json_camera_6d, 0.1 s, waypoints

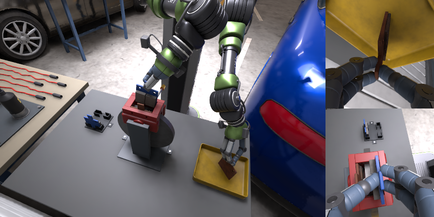R -45 -77 507, -50 33 80, 38 -75 54, 0, tips 0 -7 145, 12 9 146, -12 9 146. L 259 189 614, -3 98 21, 92 -5 38, 0, tips 0 5 143, 12 -10 145, -12 -10 145. Base. Camera 675, 3 -67 -74
{"right": {"position": [-0.045, -0.077, 0.507], "rotation": [-0.777, -0.578, -0.247, 0.385, -0.748, 0.540], "gripper": 0.000, "thumb": [0.000, -0.007, 0.145], "index": [0.012, 0.009, 0.146], "middle": [-0.012, 0.009, 0.146]}, "left": {"position": [0.259, 0.189, 0.614], "rotation": [-0.383, -0.203, 0.901, 0.923, -0.049, 0.382], "gripper": 0.000, "thumb": [0.000, 0.005, 0.143], "index": [0.012, -0.010, 0.145], "middle": [-0.012, -0.010, 0.145]}, "base": [0.000, 0.000, 0.000]}

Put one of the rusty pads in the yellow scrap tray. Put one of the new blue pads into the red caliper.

{"right": {"position": [-0.048, -0.076, 0.511], "rotation": [-0.800, -0.559, -0.217, 0.380, -0.753, 0.537], "gripper": 0.000, "thumb": [0.000, 0.018, 0.130], "index": [0.012, -0.015, 0.133], "middle": [-0.012, -0.014, 0.134]}, "left": {"position": [0.260, 0.192, 0.619], "rotation": [-0.383, -0.204, 0.901, 0.923, -0.049, 0.382], "gripper": 0.000, "thumb": [0.000, -0.015, 0.132], "index": [0.012, 0.011, 0.135], "middle": [-0.012, 0.010, 0.135]}, "base": [0.000, -0.001, 0.000]}
